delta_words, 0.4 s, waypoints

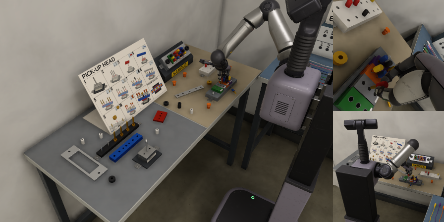R 287 905 1310, 0 100 0, 61 0 80, 2, tips 13 29 104, 13 49 105, 6 37 54, -9 35 48. Base. Camera 1833, 0 65 76, 100 0 0

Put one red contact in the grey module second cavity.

R down 10 near 1 close 2t500506498i501492498m500500500r500500500 B500500500
